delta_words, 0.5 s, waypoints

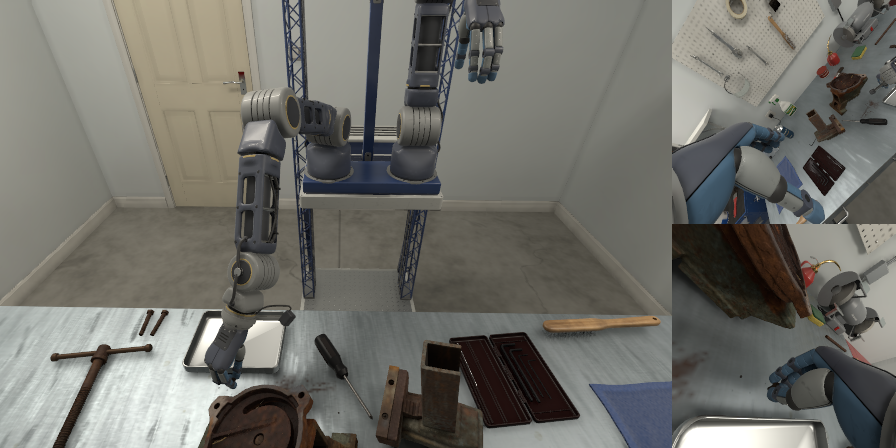R -198 630 386, 0 100 1, -54 0 -84, 0, tips 12 34 105, 21 49 106, 5 42 105, -9 35 51. L 224 119 637, 0 100 0, 2 0 100, 81, tips 13 10 103, 18 -89 104, 3 -89 105, -11 -90 102. Camera 667, 0 57 82, 100 0 0

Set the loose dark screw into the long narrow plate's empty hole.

R right 54 up 77 away 1 tipaway 2 ccw 4t501506498i498494498m500500501r500500500 L right 0 tipaway 0
